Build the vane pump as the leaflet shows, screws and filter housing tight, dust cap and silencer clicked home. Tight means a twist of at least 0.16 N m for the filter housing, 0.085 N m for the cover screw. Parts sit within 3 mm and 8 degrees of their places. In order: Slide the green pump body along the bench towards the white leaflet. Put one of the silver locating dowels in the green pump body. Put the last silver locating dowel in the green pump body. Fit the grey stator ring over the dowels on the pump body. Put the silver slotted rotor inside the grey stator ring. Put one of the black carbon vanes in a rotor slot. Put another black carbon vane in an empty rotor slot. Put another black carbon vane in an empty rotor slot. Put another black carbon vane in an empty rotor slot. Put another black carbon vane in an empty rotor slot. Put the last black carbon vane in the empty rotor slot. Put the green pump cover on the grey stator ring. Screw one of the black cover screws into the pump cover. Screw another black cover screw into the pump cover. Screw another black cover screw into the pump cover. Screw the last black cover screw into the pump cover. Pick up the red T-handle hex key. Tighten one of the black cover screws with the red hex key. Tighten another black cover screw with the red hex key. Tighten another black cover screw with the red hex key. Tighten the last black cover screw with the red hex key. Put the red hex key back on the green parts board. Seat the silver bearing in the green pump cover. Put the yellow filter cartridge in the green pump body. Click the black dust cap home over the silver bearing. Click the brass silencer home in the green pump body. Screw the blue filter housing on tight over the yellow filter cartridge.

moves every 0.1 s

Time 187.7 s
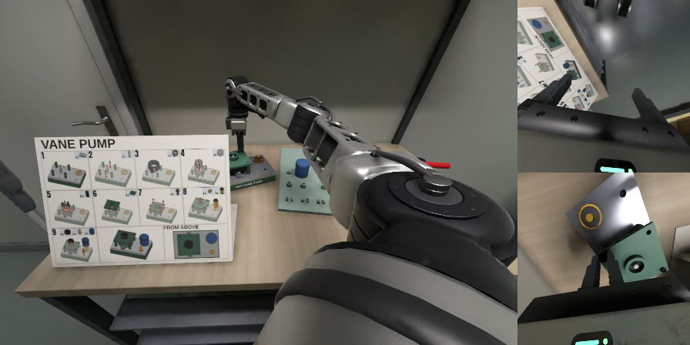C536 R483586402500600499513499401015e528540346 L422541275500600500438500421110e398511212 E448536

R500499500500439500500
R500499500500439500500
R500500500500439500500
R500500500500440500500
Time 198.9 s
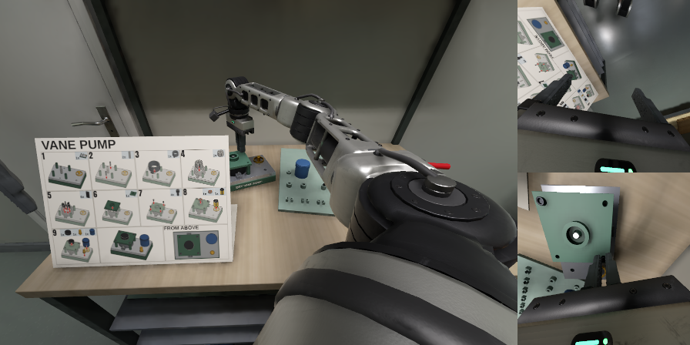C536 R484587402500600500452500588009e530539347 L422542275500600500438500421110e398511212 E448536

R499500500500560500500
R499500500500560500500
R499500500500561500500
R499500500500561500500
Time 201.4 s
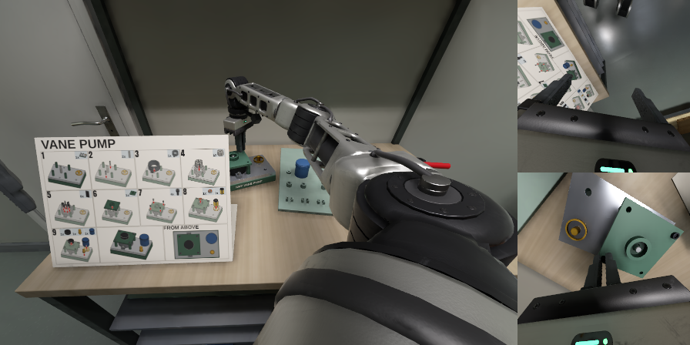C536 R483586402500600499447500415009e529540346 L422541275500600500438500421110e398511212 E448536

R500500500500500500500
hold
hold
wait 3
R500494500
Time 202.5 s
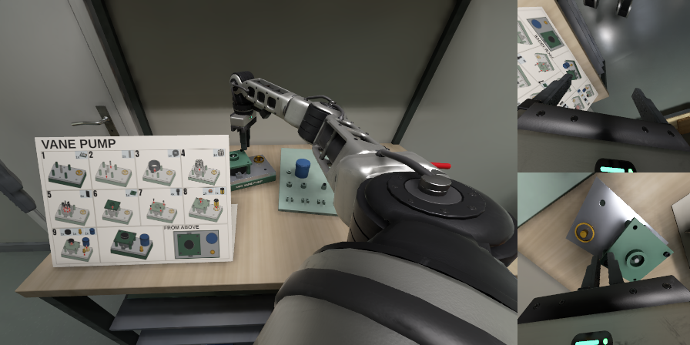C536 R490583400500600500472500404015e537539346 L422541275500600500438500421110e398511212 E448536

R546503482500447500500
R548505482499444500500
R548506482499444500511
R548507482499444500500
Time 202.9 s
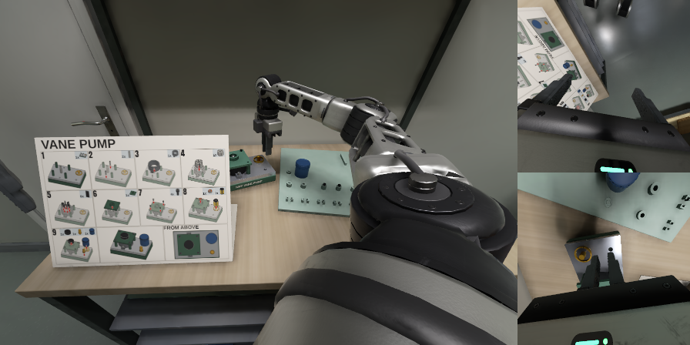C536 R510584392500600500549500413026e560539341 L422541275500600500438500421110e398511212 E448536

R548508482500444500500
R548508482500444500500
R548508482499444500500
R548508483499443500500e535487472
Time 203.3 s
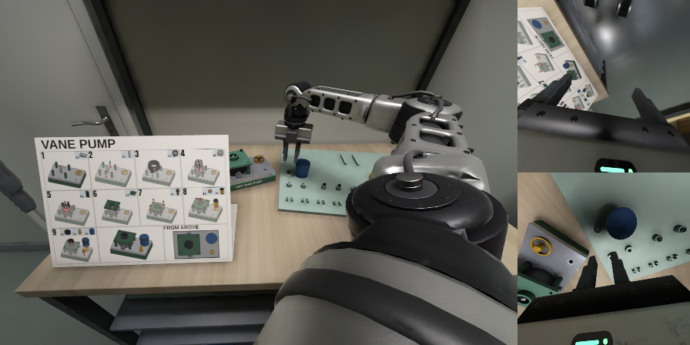C536 R530588384500600500597500477026e578532330 L422541275500600500438500421110e398511212 E448536

R548508483500443500500
R548508483500444500500
R548509482500444500500
R547510482500444500500e522492470
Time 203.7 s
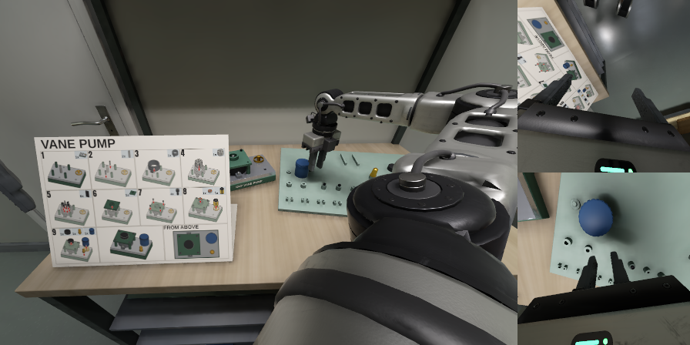C536 R551591377500600500583500556026e591526317 L422541275500600500438500421110e398511212 E448536

R546511483500445500500
R540513485500450500500
R533514488500458500500
R518509493499475500500
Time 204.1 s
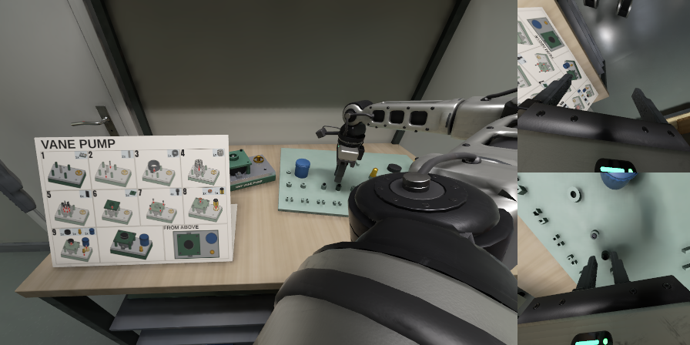C536 R568597370499600500526500597026e597524306 L422541275500600500438500421110e398511212 E448536

R506503498499490499500
R500500501500498499500
hold
R500500500
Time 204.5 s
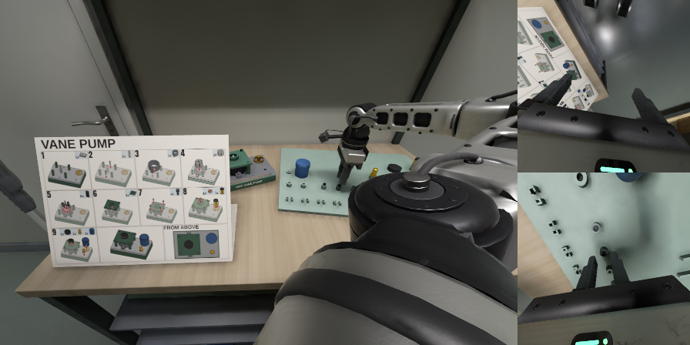C536 R569597370500600500517500598026e597524306 L422541275500600500438500421110e398511212 E448536

hold
hold
R501511500
R501520500
R500516500
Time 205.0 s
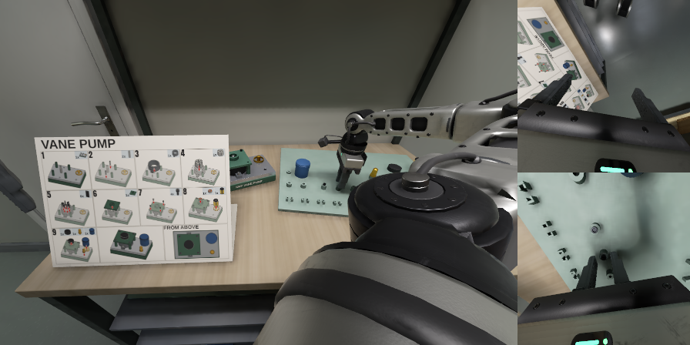C536 R569603370500600500518500598026e597524307 L422541275500600500438500421110e398511212 E448536

R500506500
hold
hold
R500500500500500500474
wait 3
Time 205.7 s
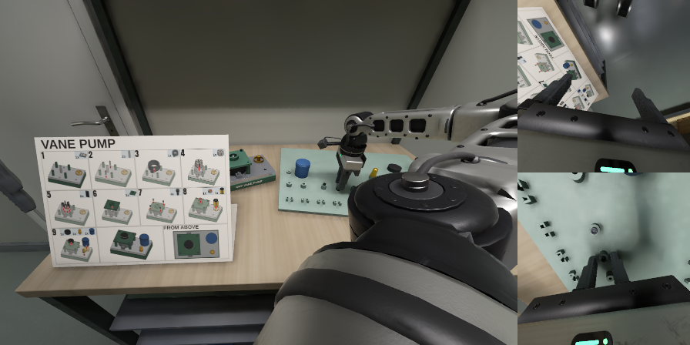C536 R569603370500600500518500598021e597525307 L422541275500600500438500421110e398511212 E448536

hold
hold
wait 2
R500485500e503502495
R497472500500497500500
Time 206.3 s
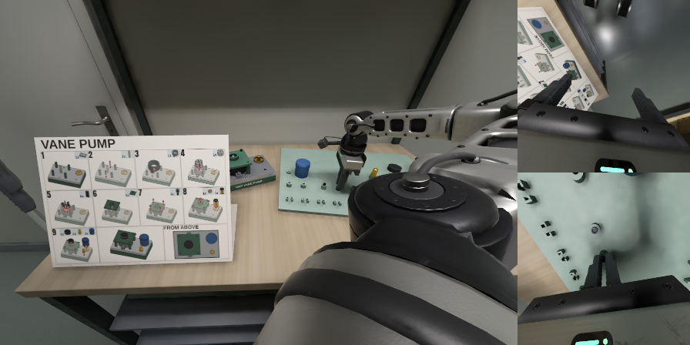C536 R569601370500600500518500598009e597525306 L422541275500600500438500421110e398511212 E448536

R482470503500483500500
R465477505500466500500
R451483508499455500500
R445486509500450500500e482511530
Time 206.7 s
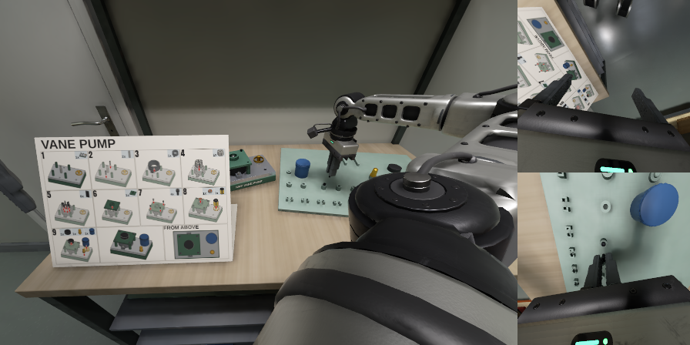C536 R557590372500600500475500597009e595525311 L422541275500600500438500421110e398511212 E448536

R442487510500448500500e478515533
R441487510500447500500
R441488509500447500500
R441490509500447500500
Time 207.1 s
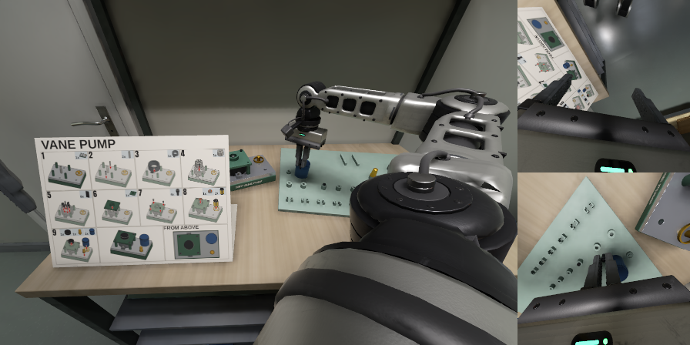C536 R532585376500600500414500552009e583531326 L422541275500600500438500421110e398511212 E448536

R442490510500448500500
R441490510500448500500
R441491510500447501500
R442493509500448501500
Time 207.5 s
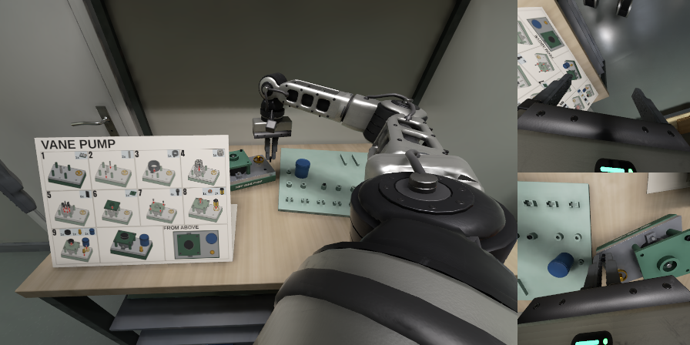C536 R507581380500600500403500477009e565537339 L422541275500600500438500421110e398511212 E448536

R451498507501456500500
R463502505501466500500
R480503504501481500500
R494501502500493500500
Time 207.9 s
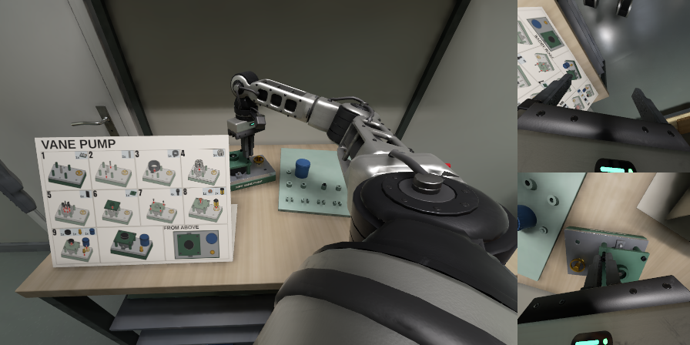C536 R491581383500600500426500433009e550539344 L422542275500600500438500421110e398511212 E448536

hold
hold
hold
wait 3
R501501499
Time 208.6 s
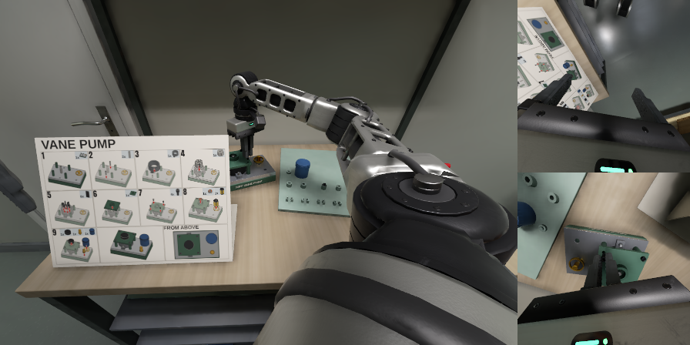C536 R491581383500600500426500432009e550539344 L422541275500600500438500421110e398511212 E448536

hold
hold
hold
R500505501500500501500
R500510501
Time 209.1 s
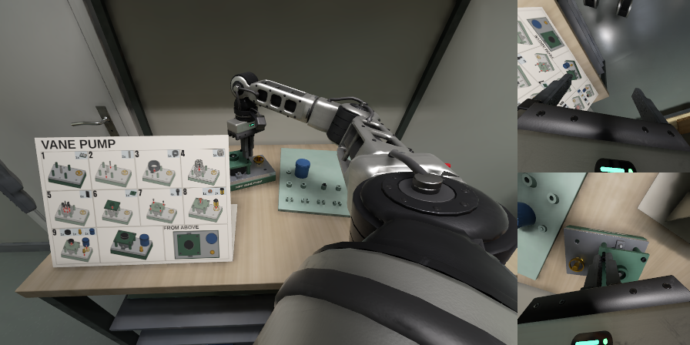C536 R491582383500600500426500432009e551540344 L422541275500600500438500421110e398511212 E448536

R500512500500500501500
R499510500
R500506500
R500502500
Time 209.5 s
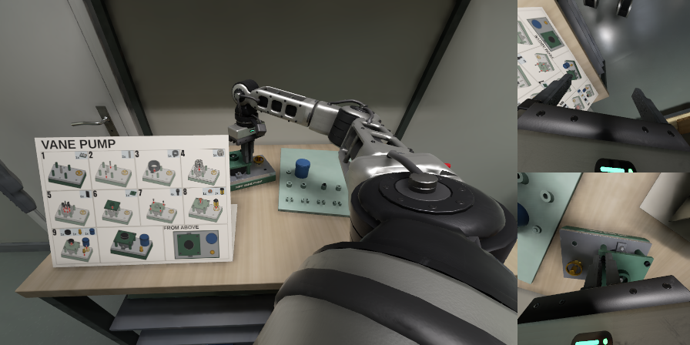C536 R491586383499600500426499432009e551541344 L422541275500600500438500421110e398511212 E448536

hold
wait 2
R500501500500524500500
R500501500500549500500
R500501500500559500500e501498500
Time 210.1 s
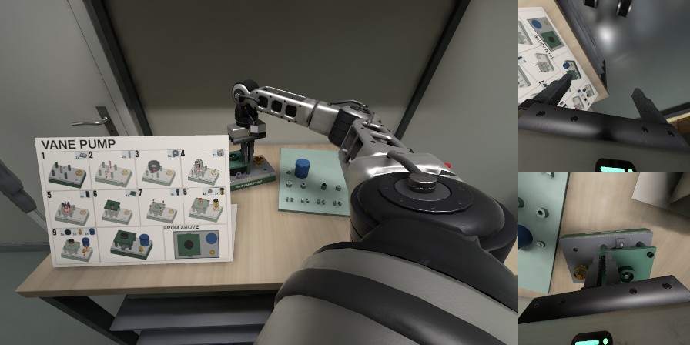C536 R491586383499600500408499461009e551541344 L422541275500600500438500421110e398511212 E448536

R500501500499559501500
R500501500499560501500
R500501500499560500500
R500501500499560500500
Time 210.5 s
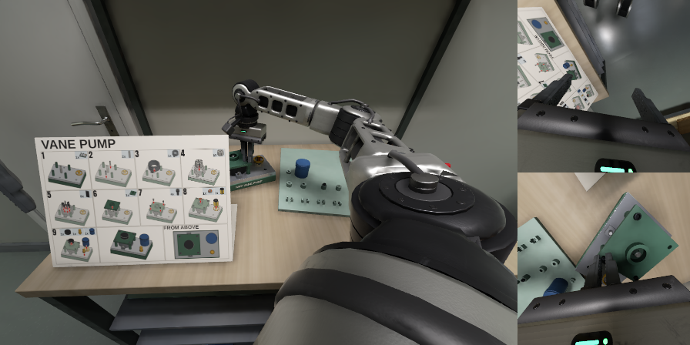C536 R491586383499600500411499546009e552540344 L422541275500600500438500421110e398511212 E448536

R500501500499560500500
R500501500499560500500
R500501500499560500500
R500501500499560500500
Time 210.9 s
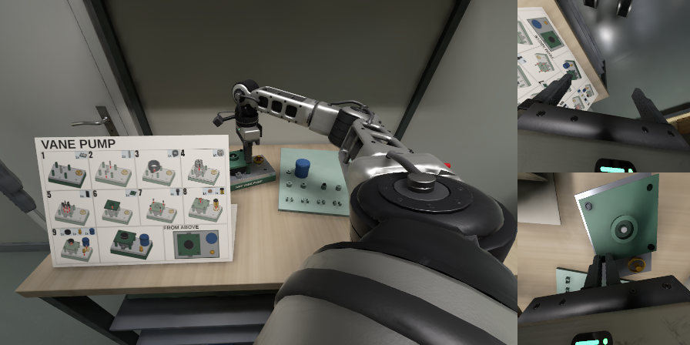C536 R491586383499600500478499598009e551541344 L422541275500600500438500421110e398511212 E448536

R500501500499560500500e501497500
R500501500499560500500
R500501500499560500500
R500501500499560500500
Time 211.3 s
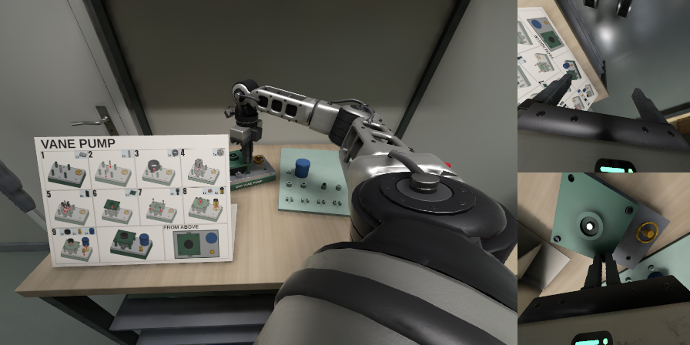C536 R491586383499600500561500579009e551540344 L422541275500600500438500421110e398511212 E448536

R500501500499560501500
R500501500499560501500
R500501500499560500500
R500501500499560500500
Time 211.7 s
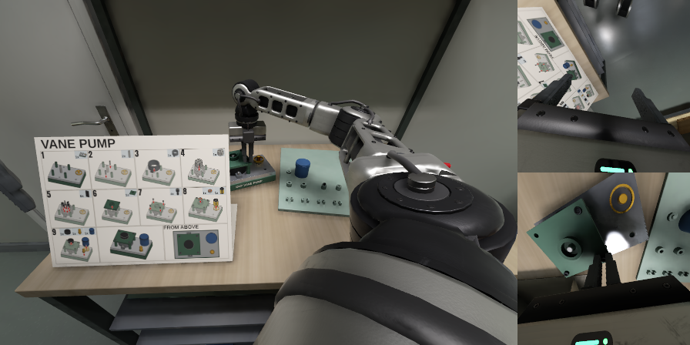C536 R491586383499600500600501504009e552541344 L422541275500600500438500421110e398511212 E448536

R500501500499560500500
R500501500499559500500
R500501500499559500500
R500501500499560500500
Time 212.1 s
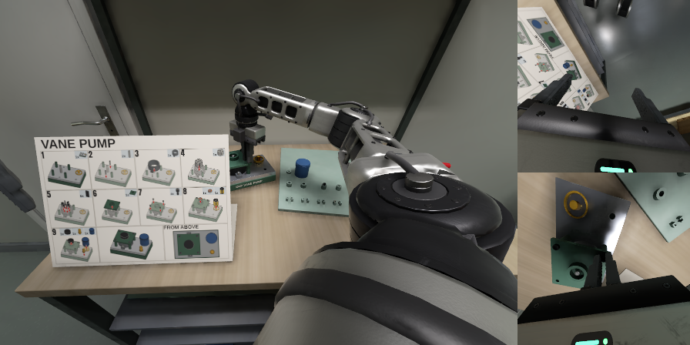C536 R491586383499600501567501426009e551542344 L422541275500600500438500421110e398511212 E448536

R500501500499560500500
R500501500499560501500e501498500
R500501500499556501500
R500501500499536500500
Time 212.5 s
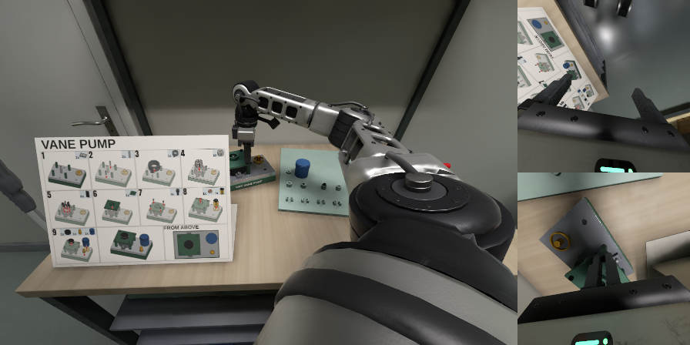C536 R491586383498600501488501401009e552542344 L422541275500600500438500421110e398511212 E448536

hold
hold
R500501500500500500500
hold
hold
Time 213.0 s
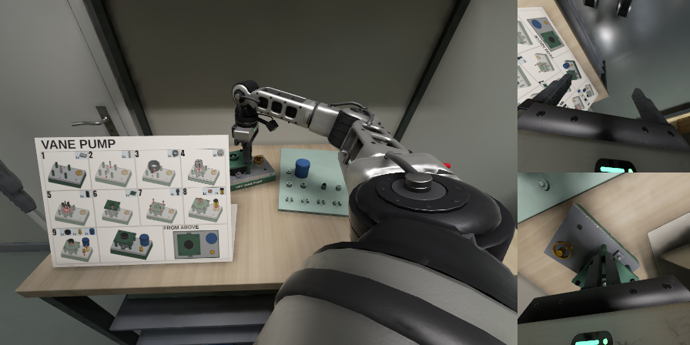C536 R491586383499600501476500403009e551542344 L422541275500600500438500421110e398511212 E448536

R500501500500500500514
R500501500500500500506
hold
hold
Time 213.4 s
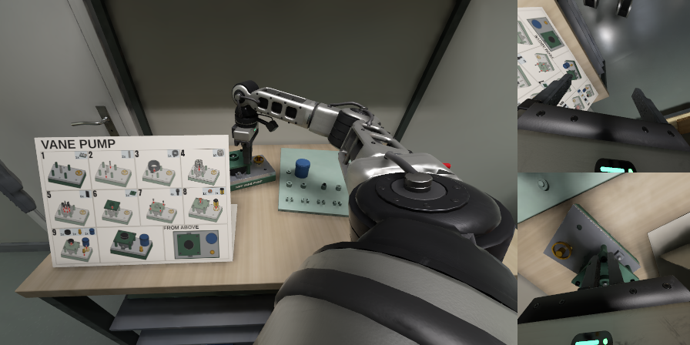C536 R491586383499600501476500403015e551542344 L422541275500600500438500421110e398511212 E448536

R500500500500496500500
R500500500500475499500
R500500500500453499500
R500499500500442499500
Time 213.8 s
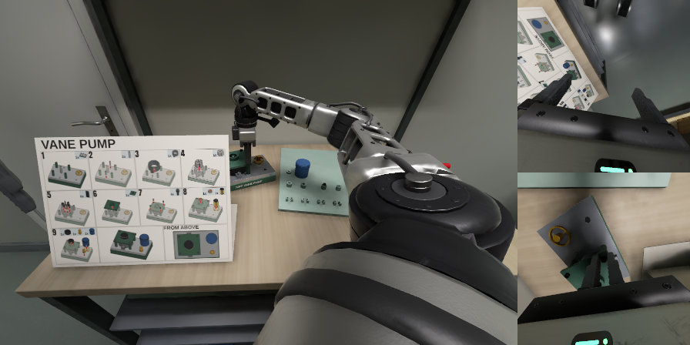C536 R491586383500600500521500402015e551542344 L422541275500600500438500421110e398511212 E448536

R501499500500440500500
R501500500500439500500
R500500500500439500500
R500500500500439500500
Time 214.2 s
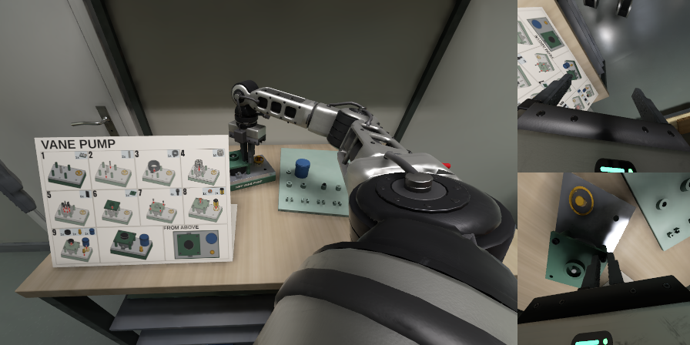C536 R491586383500600500589500455015e551542344 L422541275500600500438500421110e398511212 E448536

R500500500500439500500
R500500500500440500500
R500500500500440500500
R500500500501439500500e500496501
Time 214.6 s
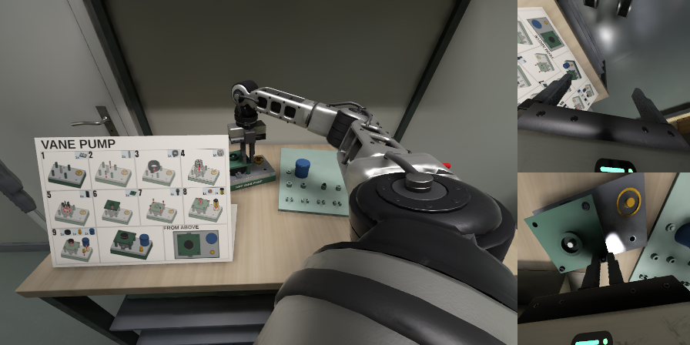C536 R491586383500600500592500540015e551542344 L422541275500600500438500421110e398511212 E448536

R500500500501439500500
R500499500500439501500
R500500500500439500500
R500500501500440500500
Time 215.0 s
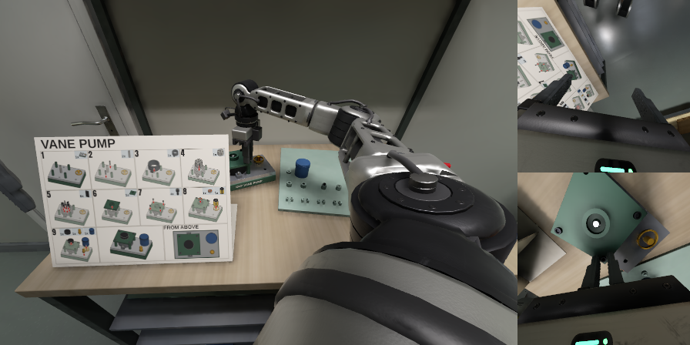C536 R491586383500600500526500596015e551541344 L422541275500600500438500421110e398511212 E448536

R500500500500440500500
R500500500500439500500
R500500500500439500500
R500500500500440500500
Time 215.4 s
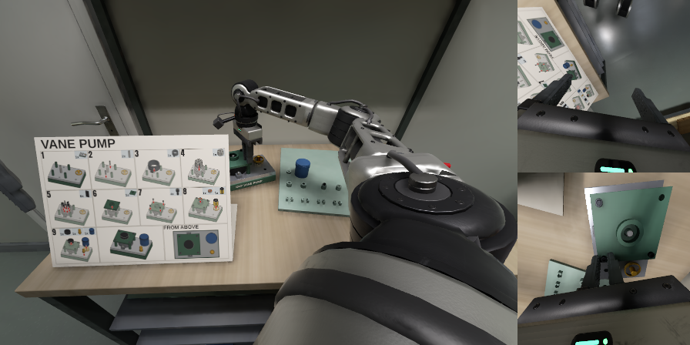C536 R491586383500600500442500581015e551541344 L422541275500600500438500421110e398511212 E448536

R499500500500440500500
R500500500500439500500
R500499500500439500500
R500499500500439500500e501496500
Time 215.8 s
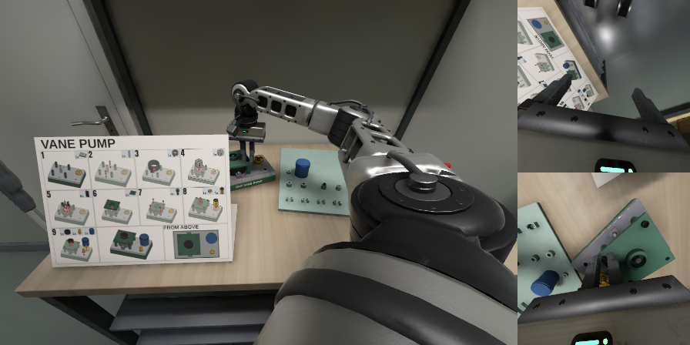C536 R491586383500600500400500507015e551541344 L422541275500600500438500421110e398511212 E448536

R500500500500439500500
R500500500500440500500
R500500500500444500500
R500500500500464500500
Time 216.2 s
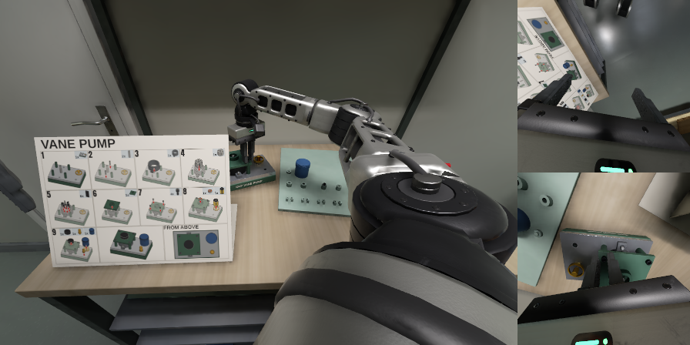C536 R491586383500600500427500431015e551540344 L422541275500600500438500421110e398511212 E448536

R500500500500486500500
hold
hold
hold
R500501500500500500485
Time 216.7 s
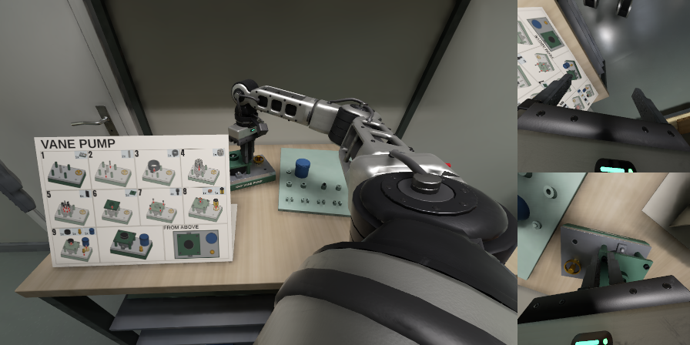C536 R491586383500600500431500428015e551540344 L422541275500600500438500421110e398511212 E448536

hold
hold
hold
R500500500500514500500
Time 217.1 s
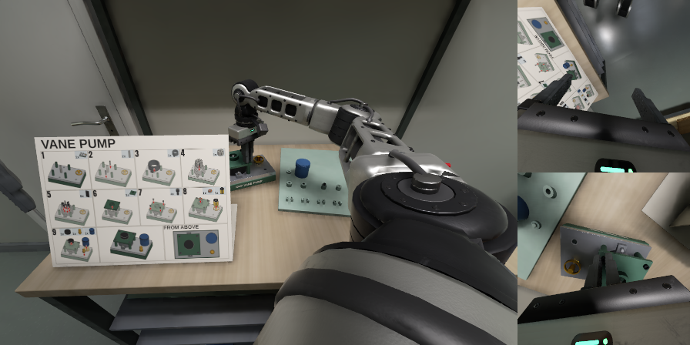C536 R491586383500600500430500429009e551540344 L422541275500600500438500421110e398511212 E448536

R500500500500537500500
R500500500500554500500
R500501500500559500500
R500501500500560500500
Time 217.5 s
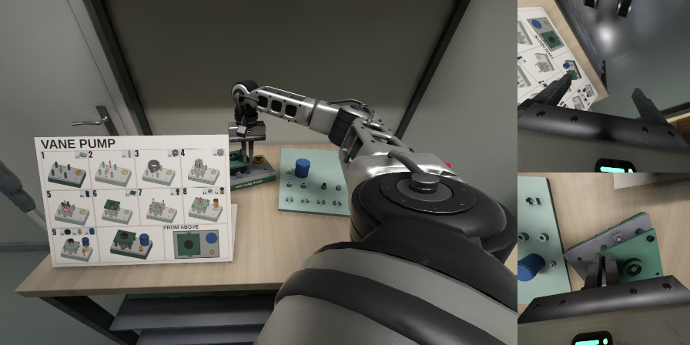C536 R491586383500600500400500497009e551540344 L422541275500600500438500421110e398511212 E448536

R500501500499561500500
R500501500499561500500
R500501500500560500500e501497500
R500501500500560500500
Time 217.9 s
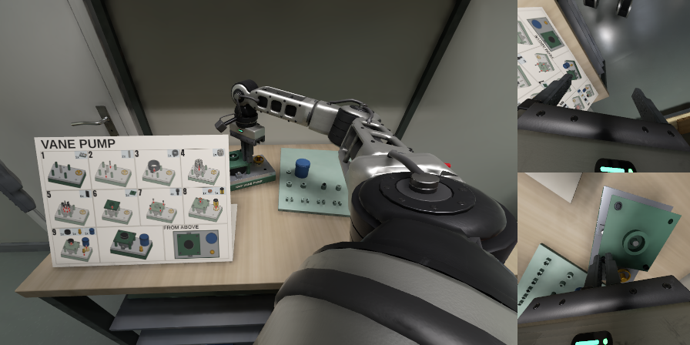C536 R491586383499600500435499576009e551540344 L422541275500600500438500421110e398511212 E448536

R500501500499561500500
R501501500499561500500
R501501500500561500500
R501501500500560499500
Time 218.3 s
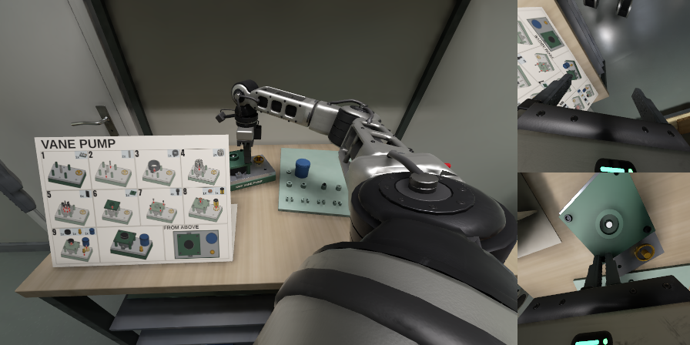C536 R491586383499600500518500598009e551540344 L422541275500600500438500421110e398511212 E448536

R500501500499560499500
R500501500500561500500
R500501500500561500500
R501501500500561500500
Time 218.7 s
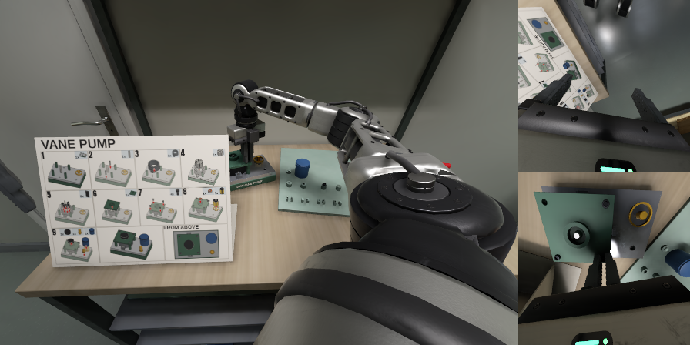C536 R491586383500600500587500549009e551541344 L422541275500600500438500421110e398511212 E448536

R500501500500560500500
R500501500499560500500
R500501500499561500500e500499500
R500501500500561500500
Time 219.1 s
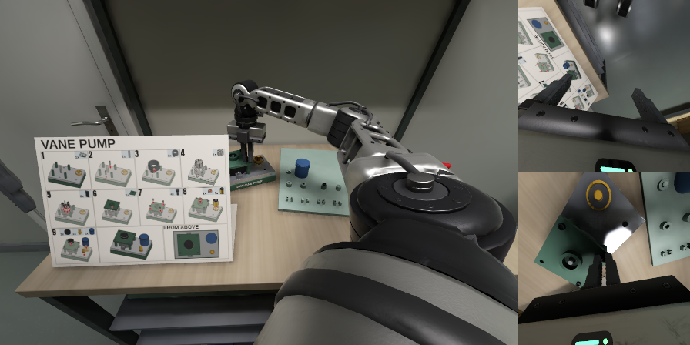C536 R491586383500600500593500463009e551541344 L422541275500600500438500421110e398511212 E448536

R500501500500560500500
R500501500500560500500
R500501500500561500500
R500501500499561500500
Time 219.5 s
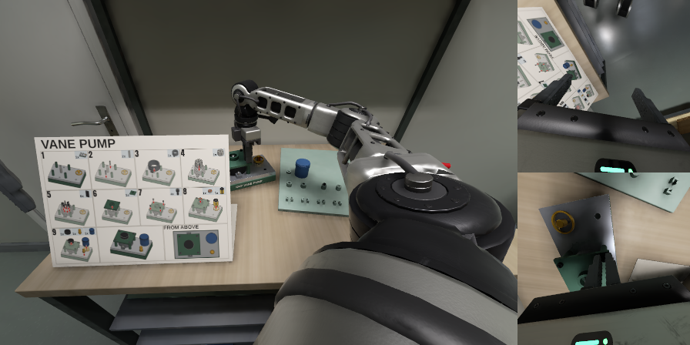C536 R491586383500600500530500405009e551542344 L422541275500600500438500421110e398511212 E448536

R500501500499560500500
R500501500500547500500
R500501500500524500500
hold
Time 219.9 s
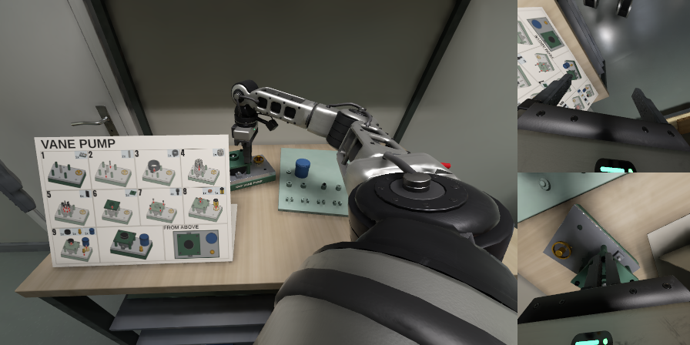C536 R491586383500600500477500403009e551542344 L422541275500600500438500421110e398511212 E448536

hold
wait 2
R500501500500500500514
R500501500500500500507
hold
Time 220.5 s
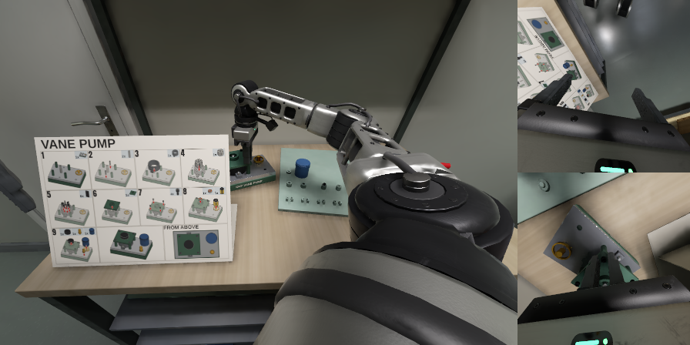C536 R491586383500600500476500403016e551542344 L422541275500600500438500421110e398511212 E448536

hold
R500499500500486500500
R500499501500463500500
R500500501500446500500e499496501
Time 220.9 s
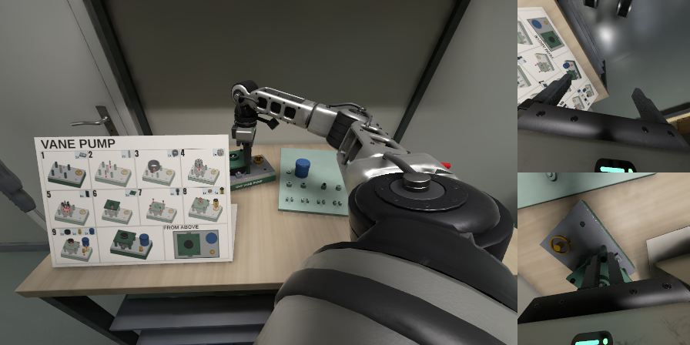C536 R491586383500600500500500400016e551542344 L422541275500600500438500421110e398511212 E448536

R500500500500440500500
R500499500500440500500
R500499500500440500500
R500500500500439500500
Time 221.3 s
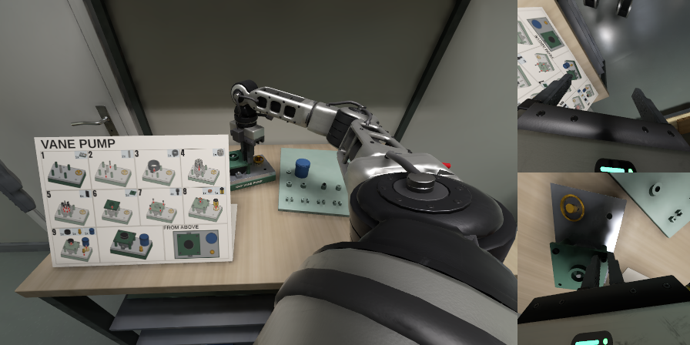C536 R491586383500600500577500436016e551541344 L422541275500600500438500421110e398511212 E448536

R500500500500439500500
R500500500500440500500
R500500500500440501500
R500500500500439501500
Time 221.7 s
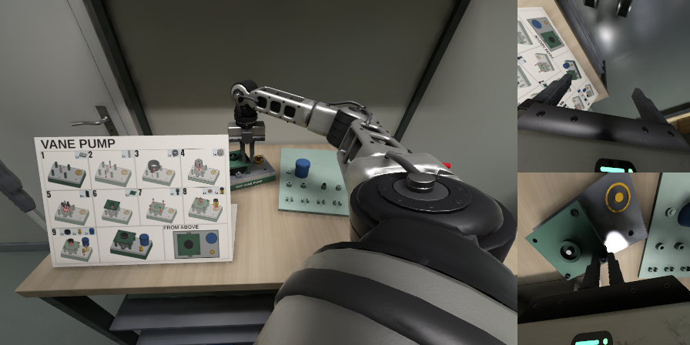C536 R491586383500600500598500519016e551541344 L422541275500600500438500421110e398511212 E448536

R500500500500439500500
R500500500500440500500
R500500500500440500500
R500500500500439500500e501496500
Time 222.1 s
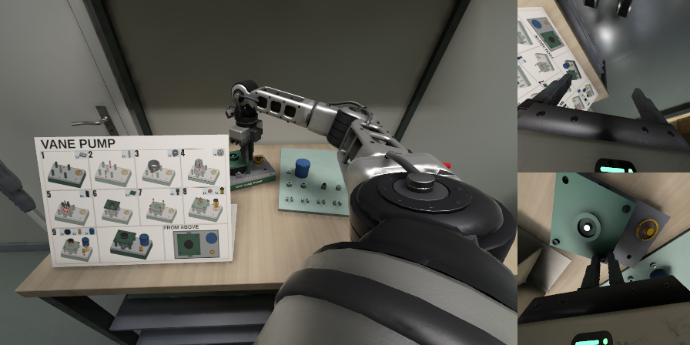C536 R491586383500600500547500588016e551541344 L422541275500600500438500421110e398511212 E448536

R500500500500439500500
R500500500500440500500
R500500500500440500500
R500500500500439500500
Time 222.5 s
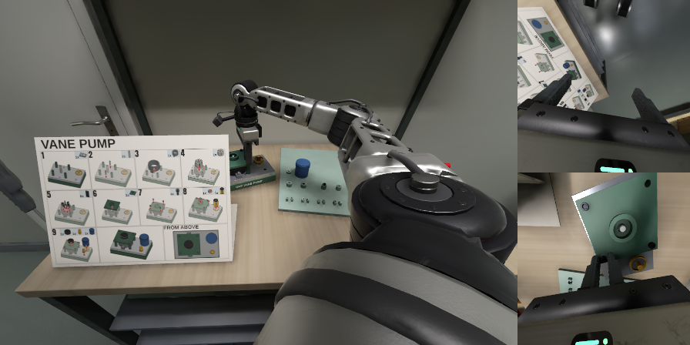C536 R491586383500600500462500592016e551540344 L422541275500600500438500421110e398511212 E448536

R500500500500439500500
R500500500500440500500
R500500500500440500500
R500500500500439500500
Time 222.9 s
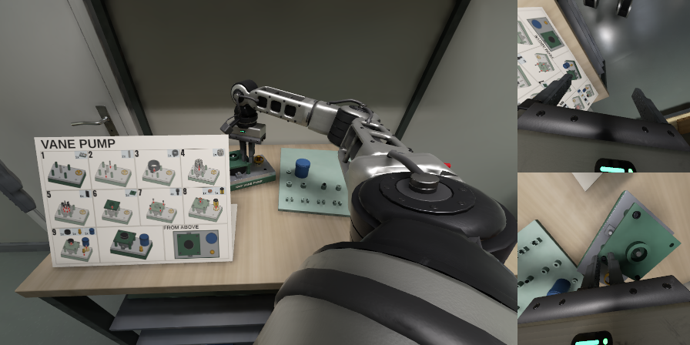C536 R491586383500600500404500529016e551540344 L422541275500600500438500421110e398511212 E448536

R500500500500439500500
R500500500500440500500
R500500500500440500500
R500500500500453500500
